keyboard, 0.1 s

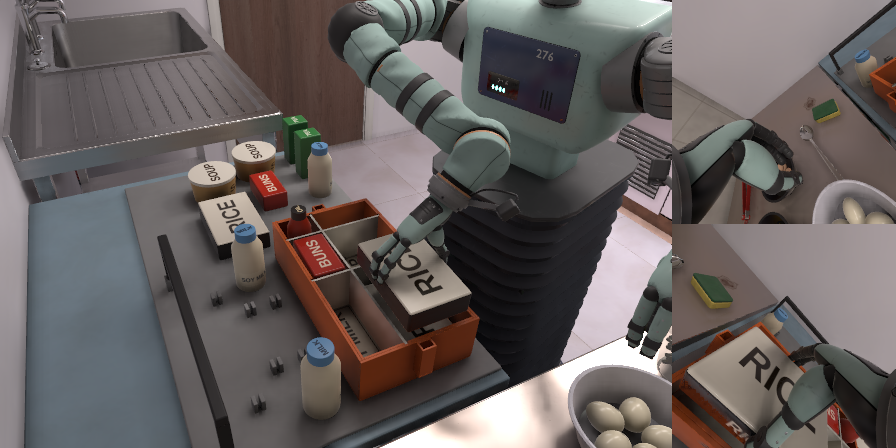R 116 513 591, -4 100 -2, -90 -4 -42, 81, tips 13 -18 99, 18 95 101, 3 95 102. L 319 399 363, 0 100 0, 71 0 71, 19, tips 13 -23 105, 18 -55 105, 3 -56 105. Base. Camera 649, 0 59 81, 100 0 0

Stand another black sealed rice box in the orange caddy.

-
